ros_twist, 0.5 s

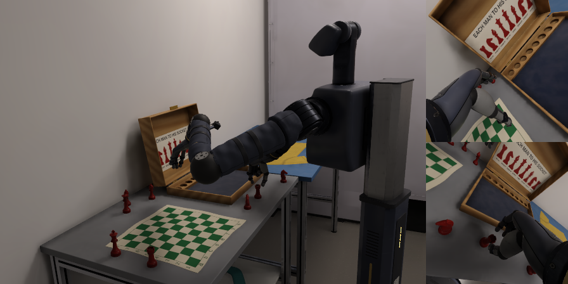R 364 82 69, 5 1 -100, 99 15 5, 20, tips 15 22 124, 16 71 125, 6 43 75, -10 40 66, -22 39 59. L 538 302 152, 0 0 -100, -100 0 0, 96, tips 15 12 123, 21 -106 124, 4 -106 125, -13 -107 122, -28 -104 102. Base. Camera -555 1191 608, 71 -67 -24, -69 -72 -4

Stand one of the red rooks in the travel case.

right_twist: {linear: {x: 0.000, y: 0.000, z: -0.027}, angular: {x: 0.00, y: 0.00, z: 0.00}}
right_gripper: {position: 0.014}
right_thumb: {thumb_x: 0.000, thumb_y: 0.008, thumb_z: -0.001}
right_index: {index_x: 0.001, index_y: -0.009, index_z: -0.001}
right_middle: {middle_x: 0.000, middle_y: 0.000, middle_z: 0.000}
right_ring: {ring_x: 0.000, ring_y: 0.000, ring_z: -0.002}
right_little: {little_x: 0.000, little_y: 0.000, little_z: 0.000}
left_twist: {linear: {x: 0.000, y: 0.000, z: 0.000}, angular: {x: 0.00, y: 0.00, z: 0.00}}
left_gripper: {position: 0.096}
left_thumb: {thumb_x: 0.000, thumb_y: 0.000, thumb_z: 0.000}
left_index: {index_x: 0.000, index_y: 0.000, index_z: 0.000}
left_middle: {middle_x: 0.000, middle_y: 0.000, middle_z: 0.000}
left_ring: {ring_x: 0.000, ring_y: 0.000, ring_z: 0.000}
left_little: {little_x: 0.000, little_y: 0.000, little_z: 0.000}
cmd_vel: {linear: {x: 0.000, y: 0.000}, angular: {z: 0.000}}
